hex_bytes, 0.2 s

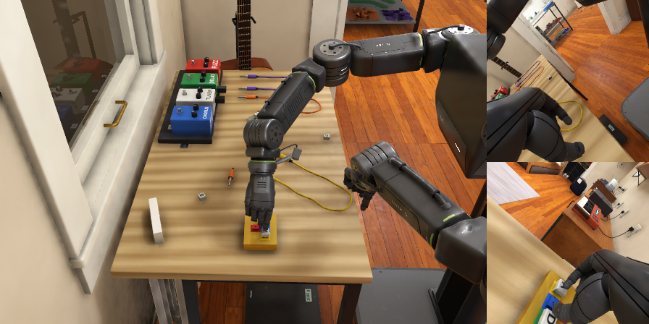R 42 745 702, 0 100 0, -8 0 -100, 13, tips 12 22 104, 12 56 105, 6 37 62, -8 34 55, -18 33 50. L 252 674 697, 0 100 0, -12 0 -99, 16, tips 12 -20 105, 13 -60 106, 5 -36 62, -9 -34 55, -18 -33 50. Base. Camera 801, -1 63 78, 100 1 0

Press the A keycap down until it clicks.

7FB7FD84B800800800D8C8008008008008008007F47FD80E800800800800800800800800800800800800CCD800800800800800800800800800800800800800800800800800800
